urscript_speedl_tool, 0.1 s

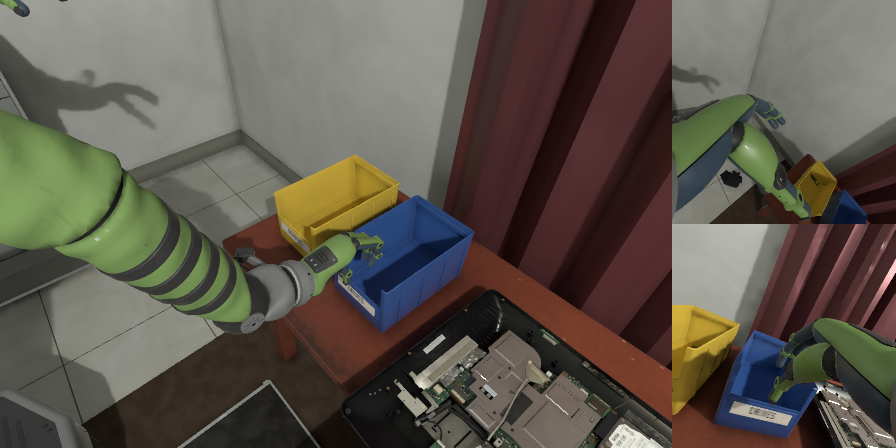R 26 545 472, 40 80 44, 71 -58 41, 37, tips 15 15 146, 23 67 144, 6 67 144. L -407 146 622, 81 58 10, 17 -6 -98, 118, tips 15 27 141, 23 -110 144, 6 -110 144. Camera 669, -1 68 73, 100 1 0

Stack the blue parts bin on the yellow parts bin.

speedl(in_tool([-0.005, -0.013, 0.032, 0.00, 0.00, 0.00]), a=5) # right
rq_move(180) # right
set_thumb([-0.001, 0.016, 0.001]) # right
set_index([-0.003, -0.011, 0.000]) # right
set_middle([0.000, -0.012, -0.001]) # right
speedl(in_tool([0.000, 0.000, 0.000, 0.00, 0.00, 0.00]), a=5) # left
rq_move(0) # left
set_thumb([0.000, 0.000, 0.000]) # left
set_index([0.000, 0.000, 0.000]) # left
set_middle([0.000, 0.000, 0.000]) # left
